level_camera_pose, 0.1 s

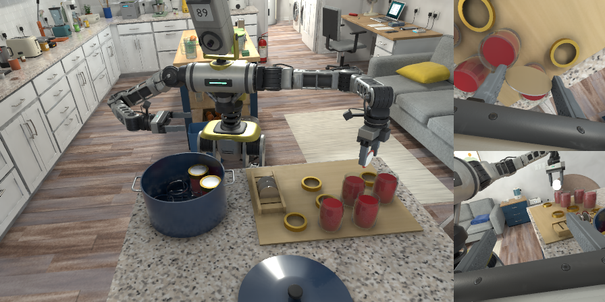R -197 535 1097, 100 0 -9, -9 -1 -100, 103. L 424 587 863, 0 100 0, 74 0 68, 66. Base. Camera 1664, -3 53 85, 100 7 0
R451634524600500491491499400103 L606647466500600500574500568066 B500500500

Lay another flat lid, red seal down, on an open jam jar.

L612647464500600500557500582062
